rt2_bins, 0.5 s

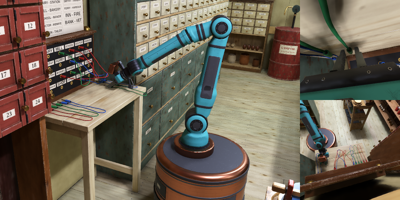R 610 112 16, 77 -1 -64, 2 100 0, 27. Camera -354 1794 678, 35 -86 -36, -92 -39 4

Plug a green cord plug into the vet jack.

0 128 127 128 128 128 128 255
